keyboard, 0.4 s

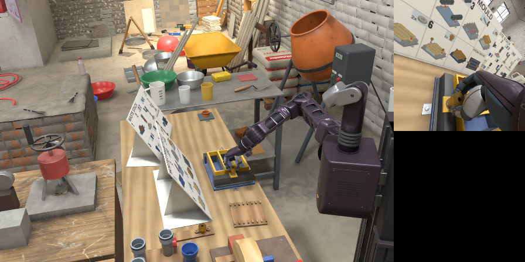R 103 941 1360, 0 100 -1, -92 0 38, 21, tips 9 21 104, 20 53 105, 4 56 106, -9 36 47, -18 35 43. Base. Camera 1031, -3 48 88, 100 6 0

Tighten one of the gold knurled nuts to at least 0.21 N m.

> e10 x21 thumb 2 1 1
